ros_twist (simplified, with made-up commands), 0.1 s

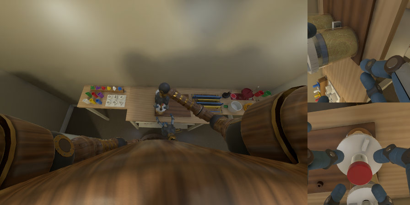R 465 -111 228, 0 0 -100, 86 51 0, 75, tips 0 -47 179, 47 0 179, 0 48 179, -47 0 179. L 308 -135 107, 76 11 -64, -34 -77 -54, 97, tips 0 17 179, 100 0 179, 0 -100 179, -17 0 179. Camera 93 -7 1131, 40 -3 -92, -8 -100 0

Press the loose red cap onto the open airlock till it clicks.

right_twist: {linear: {x: -0.031, y: -0.039, z: 0.128}, angular: {x: 0.00, y: 0.00, z: 0.00}}
right_gripper: {position: 0.075}
right_thumb: {thumb_x: 0.000, thumb_y: 0.000, thumb_z: 0.000}
right_index: {index_x: 0.000, index_y: 0.000, index_z: 0.000}
right_middle: {middle_x: 0.000, middle_y: 0.000, middle_z: 0.000}
right_ring: {ring_x: 0.000, ring_y: 0.000, ring_z: 0.000}
left_twist: {linear: {x: 0.000, y: 0.000, z: 0.000}, angular: {x: 0.00, y: 0.00, z: 0.00}}
left_gripper: {position: 0.097}
left_thumb: {thumb_x: 0.000, thumb_y: 0.000, thumb_z: 0.000}
left_index: {index_x: 0.000, index_y: 0.000, index_z: 0.000}
left_middle: {middle_x: 0.000, middle_y: 0.000, middle_z: 0.000}
left_ring: {ring_x: 0.000, ring_y: 0.000, ring_z: 0.000}
